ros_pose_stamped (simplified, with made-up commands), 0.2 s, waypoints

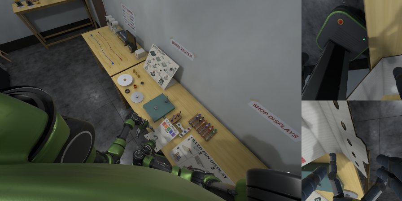R 263 74 102, 47 15 -87, -65 72 -23, 77, tips 0 -48 146, 12 46 147, -12 46 147. L 317 122 32, -31 -20 -93, 54 -84 0, 126, tips 0 75 145, 12 -74 147, -12 -74 147. Base. Camera 96 18 1020, 48 13 -87, 26 -97 0
right_pose: {position: {x: 0.2634, y: 0.0740, z: 0.1019}, orientation: {x: -0.373, y: 0.892, z: -0.024, w: 0.253}}
right_gripper: {position: 0.0771}
right_thumb: {thumb_x: 0.0000, thumb_y: -0.0478, thumb_z: 0.1459}
right_index: {index_x: 0.0115, index_y: 0.0464, index_z: 0.1471}
right_middle: {middle_x: -0.0115, middle_y: 0.0464, middle_z: 0.1470}
left_pose: {position: {x: 0.3173, y: 0.1222, z: 0.0319}, orientation: {x: 0.942, y: 0.276, z: -0.182, w: 0.055}}
left_gripper: {position: 0.1261}
left_thumb: {thumb_x: 0.0000, thumb_y: 0.0750, thumb_z: 0.1453}
left_index: {index_x: 0.0115, index_y: -0.0741, index_z: 0.1465}
left_middle: {middle_x: -0.0115, middle_y: -0.0737, middle_z: 0.1466}
base: {forward: 0.0000, left: 0.0000, turn_left: 0.000}

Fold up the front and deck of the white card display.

right_pose: {position: {x: 0.2757, y: 0.0681, z: 0.0818}, orientation: {x: -0.358, y: 0.890, z: -0.080, w: 0.270}}
right_gripper: {position: 0.0844}
right_thumb: {thumb_x: 0.0000, thumb_y: -0.0514, thumb_z: 0.1459}
right_index: {index_x: 0.0115, index_y: 0.0502, index_z: 0.1471}
right_middle: {middle_x: -0.0115, middle_y: 0.0502, middle_z: 0.1470}
left_pose: {position: {x: 0.3172, y: 0.1222, z: 0.0318}, orientation: {x: 0.942, y: 0.276, z: -0.182, w: 0.055}}
left_thumb: {thumb_x: 0.0000, thumb_y: 0.0748, thumb_z: 0.1459}
left_middle: {middle_x: -0.0115, middle_y: -0.0736, middle_z: 0.1466}
base: {forward: -0.0001, left: 0.0000, turn_left: 0.000}
